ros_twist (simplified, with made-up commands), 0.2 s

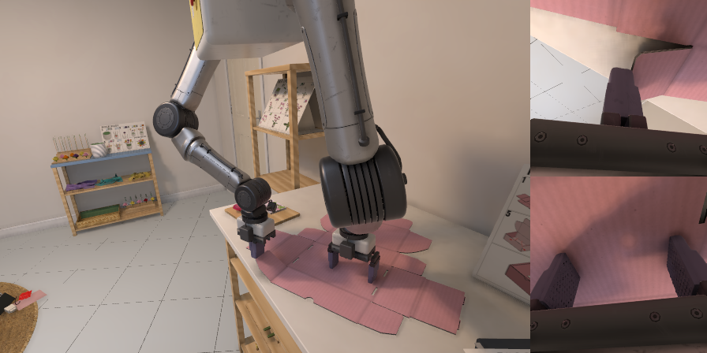R 225 -87 815, 0 0 -100, 58 -82 0, 94. L 1 33 847, 0 1 -100, 58 -82 -1, 0. Base. Camera -136 -646 1293, 23 92 -31, 96 -27 -7

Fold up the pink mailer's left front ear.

right_twist: {linear: {x: 0.000, y: 0.000, z: 0.000}, angular: {x: 0.00, y: 0.00, z: 0.00}}
right_gripper: {position: 0.094}
left_twist: {linear: {x: 0.080, y: -0.114, z: 0.101}, angular: {x: -0.21, y: -0.15, z: 0.00}}
left_gripper: {position: 0.000}
cmd_vel: {linear: {x: 0.000, y: 0.000}, angular: {z: 0.00}}
